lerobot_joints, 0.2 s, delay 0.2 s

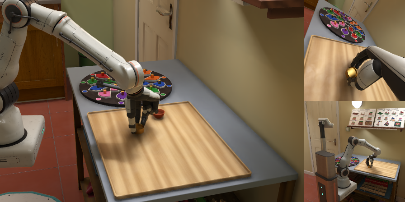R joints 20 17 105 22 74 -129, 576 -40 35, 1 0 -100, 40 92 0, 46, tips 22 29 177, 34 97 178, 9 97 178, -14 57 89, -30 56 80. Torso joints 359. Base. Camera 508 -1400 789, 8 90 -43, 100 -8 2
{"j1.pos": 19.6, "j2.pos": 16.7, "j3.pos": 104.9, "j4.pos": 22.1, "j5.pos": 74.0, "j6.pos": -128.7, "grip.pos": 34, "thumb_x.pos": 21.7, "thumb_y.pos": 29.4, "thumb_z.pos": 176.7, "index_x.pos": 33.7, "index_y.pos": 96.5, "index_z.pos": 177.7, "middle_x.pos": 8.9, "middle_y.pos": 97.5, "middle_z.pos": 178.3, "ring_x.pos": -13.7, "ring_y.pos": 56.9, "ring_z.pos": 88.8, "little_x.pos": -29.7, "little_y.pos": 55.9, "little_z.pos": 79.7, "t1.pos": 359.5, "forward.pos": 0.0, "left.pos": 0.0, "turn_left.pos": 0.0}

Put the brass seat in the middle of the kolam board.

{"j1.pos": 19.2, "j2.pos": 14.5, "j3.pos": 103.4, "j4.pos": 19.8, "j5.pos": 77.2, "j6.pos": -126.8, "grip.pos": 23, "thumb_x.pos": 22.5, "thumb_y.pos": 43.4, "thumb_z.pos": 174.4, "index_x.pos": 32.9, "index_y.pos": 90.9, "index_z.pos": 176.3, "middle_x.pos": 8.8, "middle_y.pos": 89.5, "middle_z.pos": 176.4, "ring_x.pos": -14.1, "ring_y.pos": 57.9, "ring_z.pos": 83.4, "little_x.pos": -29.6, "little_y.pos": 57.3, "little_z.pos": 75.4, "t1.pos": 359.5, "forward.pos": 0.0, "left.pos": -0.1, "turn_left.pos": 0.0}
